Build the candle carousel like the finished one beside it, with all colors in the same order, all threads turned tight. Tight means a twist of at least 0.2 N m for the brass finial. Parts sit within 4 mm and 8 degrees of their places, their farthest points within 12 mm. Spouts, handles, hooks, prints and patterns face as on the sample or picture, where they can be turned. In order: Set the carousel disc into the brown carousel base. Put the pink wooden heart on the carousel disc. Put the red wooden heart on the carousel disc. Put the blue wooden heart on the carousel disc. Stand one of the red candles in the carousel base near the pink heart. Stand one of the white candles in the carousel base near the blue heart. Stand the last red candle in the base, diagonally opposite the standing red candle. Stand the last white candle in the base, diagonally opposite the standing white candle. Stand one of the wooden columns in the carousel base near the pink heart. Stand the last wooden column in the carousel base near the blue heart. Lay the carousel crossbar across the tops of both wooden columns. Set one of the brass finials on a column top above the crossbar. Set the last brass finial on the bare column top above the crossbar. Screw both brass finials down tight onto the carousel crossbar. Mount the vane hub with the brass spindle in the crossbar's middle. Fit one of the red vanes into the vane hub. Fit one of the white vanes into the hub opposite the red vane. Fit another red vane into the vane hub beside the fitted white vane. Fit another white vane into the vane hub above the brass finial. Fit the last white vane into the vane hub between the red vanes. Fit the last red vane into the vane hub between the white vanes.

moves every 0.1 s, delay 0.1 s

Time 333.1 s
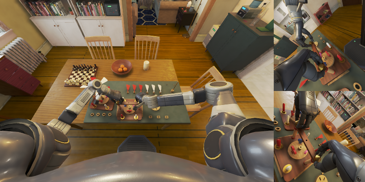C558 R509675326500600500450500587024t515526624i524565626m506565626r490540566l478539560e594591298 L464675327500600500400500509024t515473625i524435626m506434625r490460566l479461559e408619263 E500558

Ri500494500m500497500 Lt500501500i500506500m500505500
Rt501506499i500497499m500498499 Lt500494499i499504499m500502499
Rt502517496i499493497m500493496r500500498l501501498 Lt501483496i498508497m500506497r500500498l500500498
Rt502525492i498489495m500489494r500500497 Lt502475492i498512495m499510495r500500497
Rt502525491i498487495m500488494l501500497 Lt503474491i498514495m499511495r500500497l500500497
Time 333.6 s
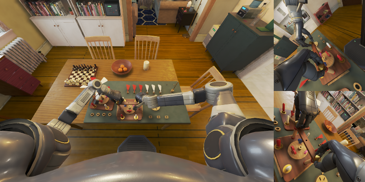C558 R509675326500600500450500587019t515528624i524562625m506563625r490540565l479539559e594591298 L464675327500600500400500509019t515472625i524438626m506437625r490460565l479461558e408619263 E500558

Rt503525491r500500497l500500497 Lt503474491i498515495m499512495r500500497
Rm499488495r500500497 Lm500512495r500500497l501499498
R500499499500503500500r500500497l500500498 L500499499501502500500r500500497l501499498
R500499499500517500500r500500497l501501498e493516495 L500499499500513500500t502474491r500500497l500499498
R500499499500531500500 L500499499500526500500
